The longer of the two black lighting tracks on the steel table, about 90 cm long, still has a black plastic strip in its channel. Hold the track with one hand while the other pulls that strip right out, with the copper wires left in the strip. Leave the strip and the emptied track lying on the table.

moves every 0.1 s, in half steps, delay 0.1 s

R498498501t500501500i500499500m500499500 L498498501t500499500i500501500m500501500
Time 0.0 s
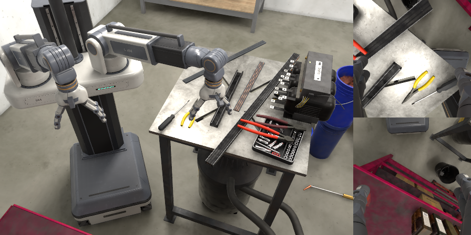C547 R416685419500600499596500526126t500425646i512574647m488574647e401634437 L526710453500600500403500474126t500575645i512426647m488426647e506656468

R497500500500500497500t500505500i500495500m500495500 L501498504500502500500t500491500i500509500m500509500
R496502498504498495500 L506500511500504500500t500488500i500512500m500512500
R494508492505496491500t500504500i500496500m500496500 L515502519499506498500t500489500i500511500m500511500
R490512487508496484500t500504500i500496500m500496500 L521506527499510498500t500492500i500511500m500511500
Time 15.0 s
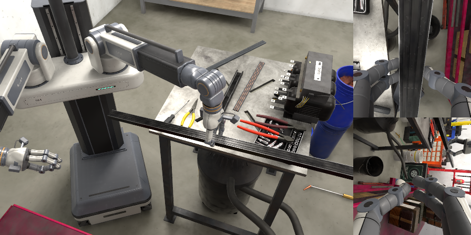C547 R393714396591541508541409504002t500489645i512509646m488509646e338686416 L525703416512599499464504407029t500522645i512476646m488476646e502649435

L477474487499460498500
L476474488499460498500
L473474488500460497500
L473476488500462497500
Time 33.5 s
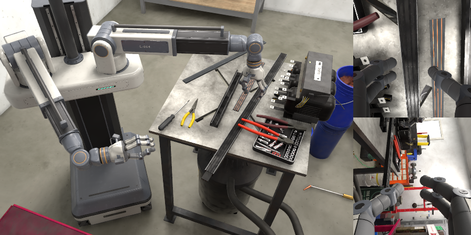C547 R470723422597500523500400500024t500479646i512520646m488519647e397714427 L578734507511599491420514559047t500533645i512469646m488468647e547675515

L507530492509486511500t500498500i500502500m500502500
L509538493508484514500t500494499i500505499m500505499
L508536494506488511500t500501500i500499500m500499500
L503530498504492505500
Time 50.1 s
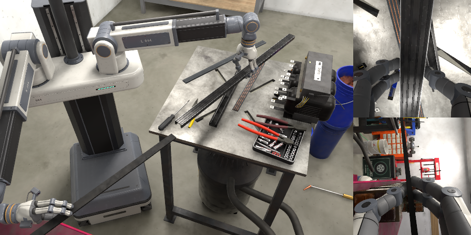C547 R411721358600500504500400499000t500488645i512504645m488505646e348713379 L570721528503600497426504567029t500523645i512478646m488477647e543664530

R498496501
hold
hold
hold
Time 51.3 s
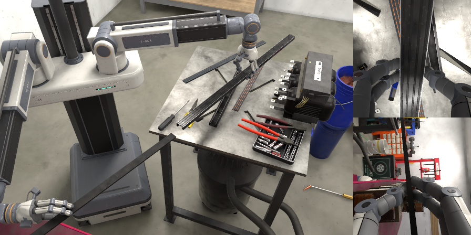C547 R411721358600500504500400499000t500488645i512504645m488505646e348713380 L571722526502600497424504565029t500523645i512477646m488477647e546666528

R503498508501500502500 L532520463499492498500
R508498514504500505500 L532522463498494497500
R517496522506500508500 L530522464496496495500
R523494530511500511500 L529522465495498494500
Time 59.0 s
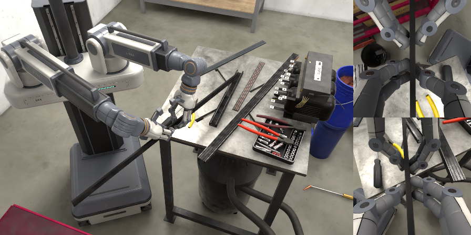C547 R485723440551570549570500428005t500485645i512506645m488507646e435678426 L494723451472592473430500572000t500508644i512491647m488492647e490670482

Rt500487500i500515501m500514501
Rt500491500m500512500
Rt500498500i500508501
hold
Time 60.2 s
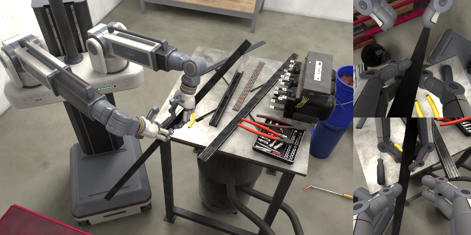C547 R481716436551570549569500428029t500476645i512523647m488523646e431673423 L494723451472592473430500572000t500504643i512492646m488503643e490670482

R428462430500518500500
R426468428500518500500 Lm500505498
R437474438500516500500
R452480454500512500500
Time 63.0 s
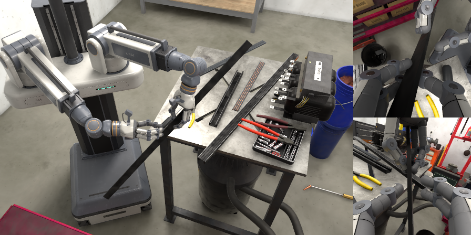C547 R478728446599512506510469405025t500478646i512521647m488521647e401711457 L494723451472592473430500572000t500505644i512492646m488503643e490670482

R528508501
R516504501
R506500501
hold
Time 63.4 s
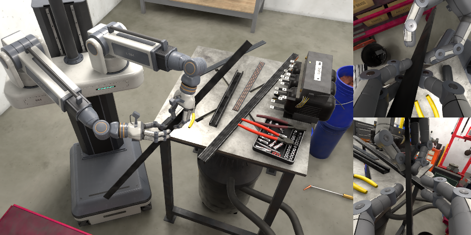C547 R483730446599512506510469405025t500478646i512521647m488521647e404713457 L494723451472592473430500572000t500505644i512492646m488503643e490670482

Rt500505500i500495500m500496500
Rt500506500m500495500
Rt500506500i500494500m500495500
Rt500506500i500494500m500495500
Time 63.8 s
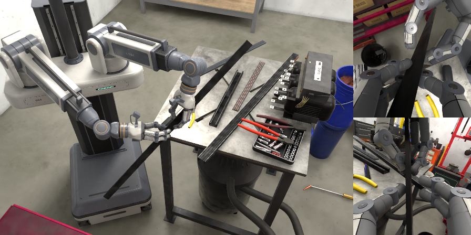C547 R483730446599512506510469405017t500483646i512517647m488517647e405712457 L494723451472592473430500572000t500505644i512492646m488503643e490670482

Rt500506500i500494500m500495500
Rt500501500i500494500m500495500 Lt500487493i500516492m500507496
Ri500494500m500495500
Ri500494500m500495500 Lt500486493i500517492
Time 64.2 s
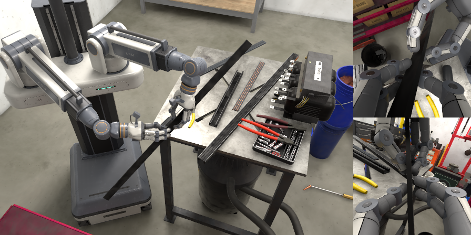C547 R483730446599512507510469405007t500486646i512510647m488512647e405712457 L494723451472592473430500572000t500504643i512492647m488503643e490670482

Ri500495500m500494500 Lt500487493i500518491m500508495
Rt500502499i500499499m500497499
Rt500512495i500493496m500494497 Lm500509495
Rt500520490i500486492m500488493
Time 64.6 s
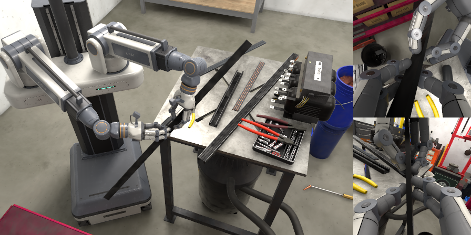C547 R483730446599512506510469405002t500487646i512506646m488506646e405712457 L494723451472592473430500572000t500504643i512491647m488503643e490670482

Rt500525486i500481490m500483491
Rt500524487
Lt500487493i500519490
Lt500486492
Lt500485492
Lt500485491
Lt500484491i500520490m500510495
hold
Lt500482489i500522488m500512493
hold
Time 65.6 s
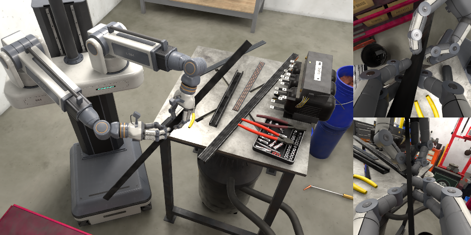C547 R483730446599512506510469405000t500489645i512506646m488506646e405712457 L493723451472592473430500572000t500504643i512491647m488503643e490670482

Lt500481489
hold
Lt500490495i500512495m500506497
Lt500501500i500501500m500501500
Lt500502500i500499500m500499500
Lt500502500i500497500m500498500
Lt500503500i500496500m500496500
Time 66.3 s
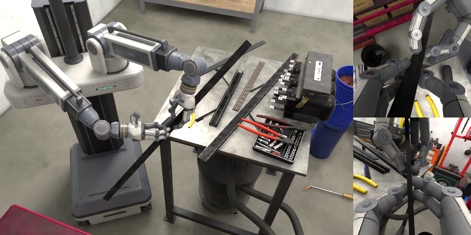C547 R483730446599512506510469405000t500489645i512506646m488506646e405712457 L494723451472592473430500572000t500506643i512489647m488502643e490670482

Lt500509501i500492499m500486501
L498496501t500519502i500483499m500482502
Lt500518502i500487499m500477503
Lt500512501i500492500m500483503
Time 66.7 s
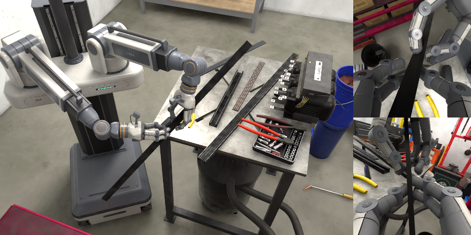C547 R483730446599512506510469405000t500489645i512506646m488506646e405712457 L494722451472592473430500572024t500521645i512476646m488485645e490670482

Li500498500m500489502
hold
Lt500501500
hold
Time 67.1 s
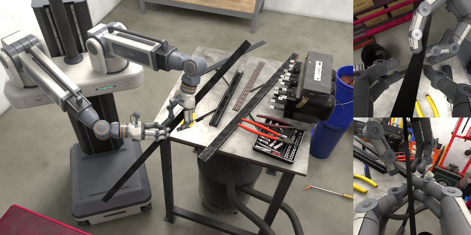C547 R483730446599512506510469405000t500489645i512505646m488506646e405712457 L494722451472592473430500572035t500526645i512474646m488475647e490670482

Lm500499500
R498498501501500502500 L497494500
R500502503501498507500 L494486495
R502504506500494513500 L489476493
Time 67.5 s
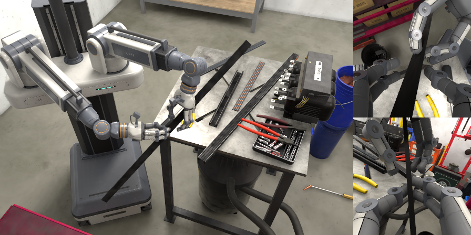C547 R483730446599513507510470405000t500489645i512505646m488506646e405712457 L494722451472592473430500572035t500527645i512474646m488474647e490670482

R503506508498492517500 L488472491
R503504510499490521500 L491472495
R501498512498488527500 L494472499
R499492511499486531500 L501474507
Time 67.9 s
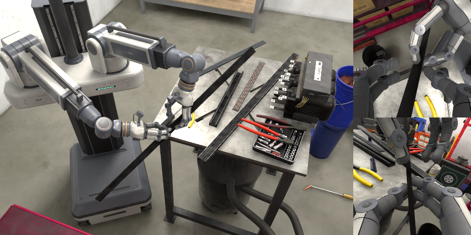C547 R484732448595528513522471407000t500489645i512505646m488506646e407706455 L492716450472592473430500572035t500527645i512474646m488474647e489665481

R497488512499484534500 L508478514
R495486514500484536500 L515482519
R495486514498484537500 L516486521
R495488514498484537500 L517488522
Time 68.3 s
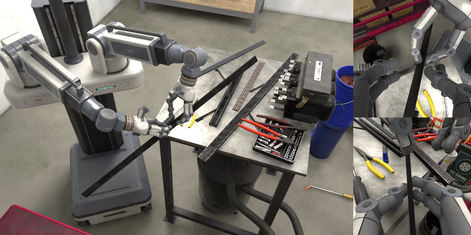C547 R483731450585548522536477410000t500489645i512505646m488506646e411698452 L494713452472592473430500572035t500527645i512474646m488474647e490663482

R498488514498484537500 L516490523
R498488514499486534500 L516490523
R497490512499488528500 L516490523
R495492514499490521500 L516490521
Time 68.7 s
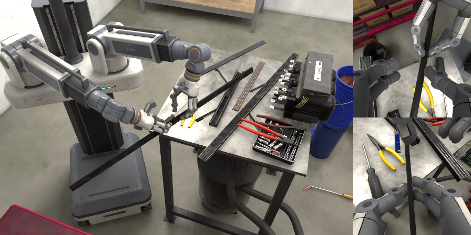C547 R483729453568567529550486415000t500489645i512506646m488506646e420687450 L498712457472592473430500572035t500527645i512474646m488474647e494661486

R496492518499492516500 L516492523
R496492528500492513500 L515494526t500498500i500501500m500502500
R497492538500492513500 L516494531502502499500t500491498i500507499m500507499
R497492548499492516500 L523494540502504496500t500498500i500502500m500502500
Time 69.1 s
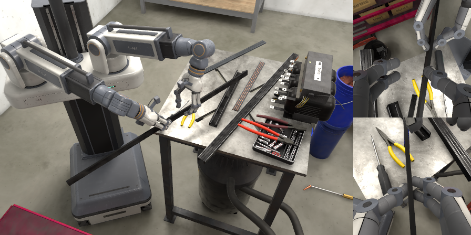C547 R482729457558575533556492418000t500489645i512506646m488506646e425682451 L501711462472592473430500572034t500526645i512474646m488475647e497661489

R494492555498492517500 L529498554505504494500t500491497i500508498m500508498
R496494554499494516500 L537500570507506492500t500502501i500499500m500499500
R496496546500494513500 L542502584508508491500t500496499i500503499m500504499
R496498544501496507500 L544504592508510491500t500504502i500498501m500498501
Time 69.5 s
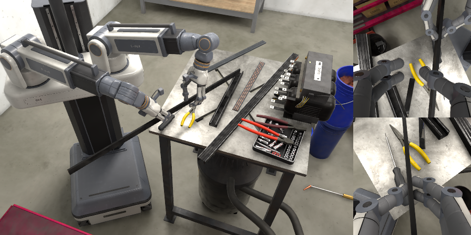C547 R482728469547581535561499421000t500489645i512506646m488506646e431678460 L509711476475594478434501575024t500520644i512479646m488480646e502660498

R496500546 L538506597508510491500m500498501
R494502558t500522488i500480489m500483491 L529506596507508492500
R493504569 L522508594505504494500
R492506577 L516508596
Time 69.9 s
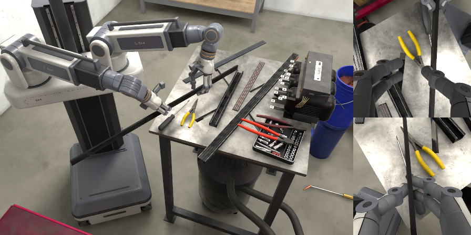C547 R481729478545582535562500421000t500489645i512506646m488506646e431678466 L516712493479596482438501578027t500523645i512478646m488478647e505660508

R490508579 L510510601
R491506573 L504512603
R492504562 L500512604
R494502548 L496510596
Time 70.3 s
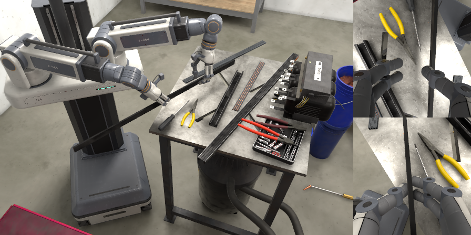C547 R480731495546582535562499421000t500489645i512506646m488506646e428680481 L518716516480596483438501578028t500523646i512478646m488478647e506662527

R496502534501500502500 L497510584
R496500521 L497508565
L498504547
L498500530
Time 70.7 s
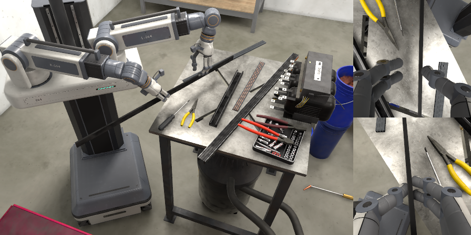C547 R479732500545582535562500421000t500489645i512506646m488506646e428680485 L518718529480596483438501578028t500523646i512478646m488478647e506664537

hold
hold
hold
hold
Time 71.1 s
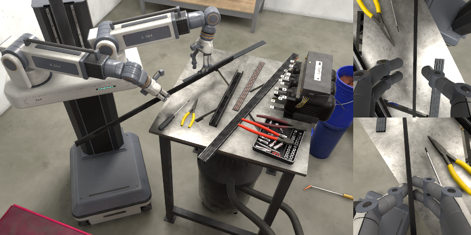C547 R479732500545582536562500421000t500489645i512506646m488506646e428681485 L518718532480596483438500578028t500523646i512478646m488478647e506664540

R498496501 L497498500
hold
L496498498
hold
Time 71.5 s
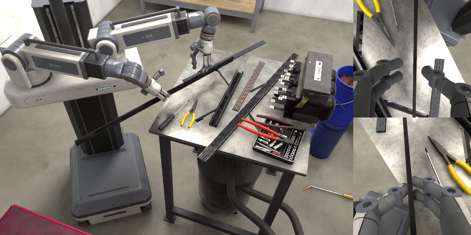C547 R479732500545582535562500421000t500489645i512506646m488506646e428680485 L518718532480596484438500578028t500523646i512478646m488478647e506664539

hold
hold
R498506501 L497508500
R501516502500502497500 L497522500
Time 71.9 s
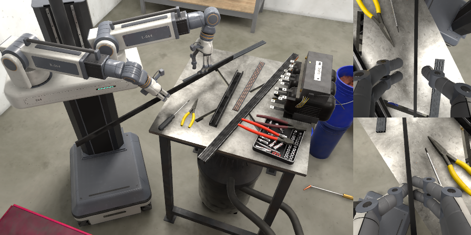C547 R479732500545582535562500421000t500489645i512506646m488506646e428681485 L518719531480597484438500578028t500523646i512478646m488478647e505665539

R504528505500504497500 L498538501
R506534508500504497500 L498550501
R506536508500504497500 L497558502
R505532506500504497500 L496562501
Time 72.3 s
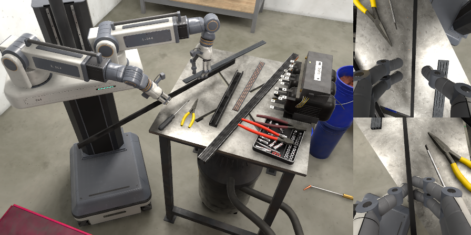C547 R481739501547581534560499420000t500489645i512506646m488506646e428687487 L518729532479596483438500578028t500523646i512478646m488478647e505672539

R501526504 L496560501
R498520501499502498500 L497556500
R497516500 L498546501
R497512500 L498536501
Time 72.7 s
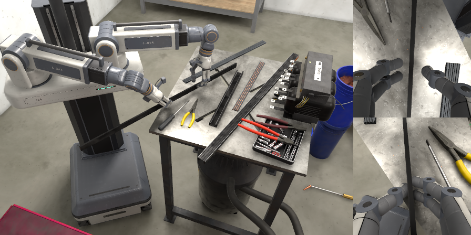C547 R481745502549581533558498419000t500489645i512506646m488506646e428691488 L518741532479596483438500578028t500523646i512478646m488478647e505682540

R499506498 L497528500
L497522500
R497498500 L497512500
hold
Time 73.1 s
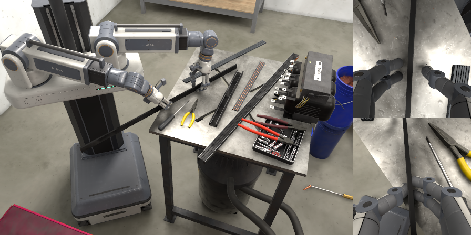C547 R482746502549581533558498419000t500489645i512506646m488506646e428692488 L517745532479596483438500578028t500523646i512478646m488478647e505685540

hold
Lt500496500i500503500m500504500
Lt500495500i500504500m500505500
Lt500495500i500504500m500505500
Lt500495500i500504500m500505500
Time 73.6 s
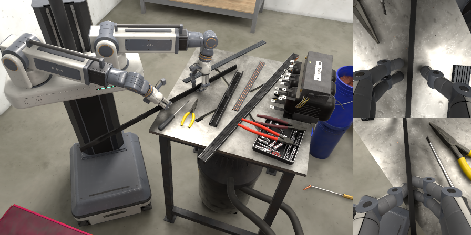C547 R481746502549581533558498419000t500489645i512506646m488506646e428692488 L517746532480596484438500578021t500519646i512481646m488482647e505686540

Lt500495500i500504500m500505500
Lt500495500i500504500m500505500
Lt500495500i500504500m500505500
Lt500495500i500504500m500505500
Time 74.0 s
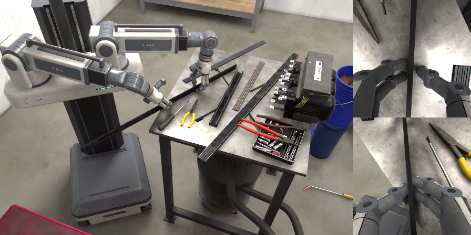C547 R481746502549581533558498419000t500489645i512506646m488506646e428692488 L517746532480596484438500578010t500513646i512485646m488487647e505686540

Lt500495500i500504500m500505500
Lt500495500i500504500m500505500
Lt500500499i500504500m500501499
Lt500498499i500501500m500502499
Lt500489495i500506497m500509496
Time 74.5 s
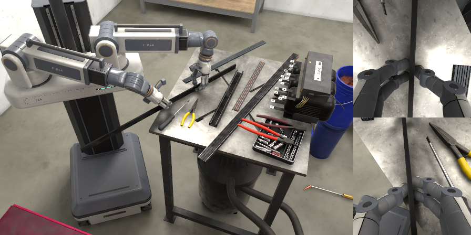C547 R481746502549581533558498419000t500489645i512505646m488506646e428692488 L517746532480596484438500578003t500511646i512490647m488490647e505686540

Lt500479490i500513494m500516493
Lt500474485i500518491m500521490
hold
Lt500477486i500518491
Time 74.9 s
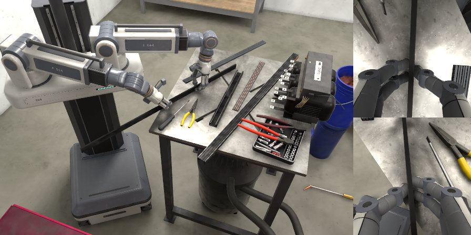C547 R481746502549581533558498419000t500489645i512506646m488506646e428692488 L517746532480596484438500578000t500507645i512490646m488491647e505686540

hold
hold
Rt500521489
hold
R498496497
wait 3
R497498500t500511495i500489495m500491496
Rt500500499i500499500m500499500
Rt500499500i500501500m500501500
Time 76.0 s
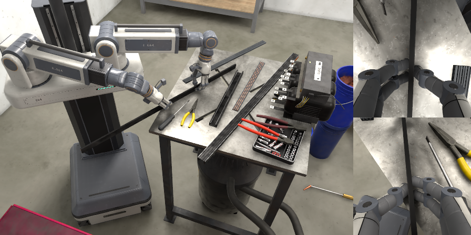C547 R481746502549581533558498419000t500489645i512506646m488506646e428692487 L517746532480596484438500578000t500507645i512490646m488491647e505686540

Rt500498500i500503500m500503500
Rt500497500i500504500m500504500
Rt500492500i500511500m500510500
Rt500492500i500511500m500510500
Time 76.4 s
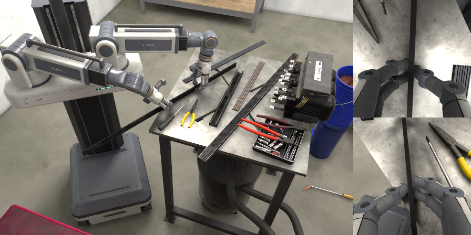C547 R481746502549581533558498419007t500485645i512510647m488510646e428692487 L517746532480597484438500578000t500507645i512490646m488491647e505686540

Rt500496500m500508500
Rm500505500
hold
hold
